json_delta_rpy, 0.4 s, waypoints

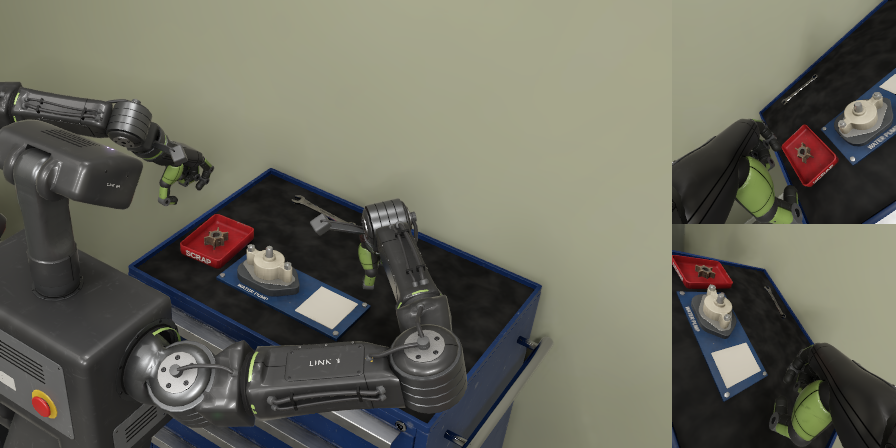R 487 -232 1103, -1 0 -100, 86 51 -1, 10, tips 17 29 107, 18 64 108, 6 44 74, -10 40 66, -21 39 60. L 463 158 1120, 0 -1 -100, -99 12 0, 32, tips 16 -14 108, 16 -79 109, 7 -44 74, -10 -40 66, -21 -39 59. Base. Camera -595 -804 2111, 69 41 -59, 55 -84 6

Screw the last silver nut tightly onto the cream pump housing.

{"right": {"position": {"x": 0.7, "y": -0.8, "z": -0.5}, "thumb": {"thumb_x": 0.1, "thumb_y": 0.1, "thumb_z": 0.0}, "index": {"index_x": 0.0, "index_y": -0.1, "index_z": -0.1}, "middle": {"middle_x": 0.0, "middle_y": 0.1, "middle_z": 0.2}, "ring": {"ring_x": 0.0, "ring_y": 0.1, "ring_z": 0.1}, "little": {"little_x": 0.7, "little_y": 0.2, "little_z": -0.5}}, "left": {"position": {"x": 0.0, "y": 1.3, "z": 1.0}, "rotation": {"roll": 0.2, "pitch": 0.2, "yaw": 0.1}, "grip": 0.34, "thumb": {"thumb_x": -0.1, "thumb_y": 0.3, "thumb_z": 0.0}, "index": {"index_x": -0.2, "index_y": -0.2, "index_z": 0.0}, "middle": {"middle_x": 0.0, "middle_y": 0.0, "middle_z": 0.3}, "ring": {"ring_x": -0.1, "ring_y": 0.3, "ring_z": -0.6}, "little": {"little_x": 0.3, "little_y": 0.0, "little_z": -0.7}}, "base": {"forward": 0.0, "left": -0.1, "turn_left": 0.0}}
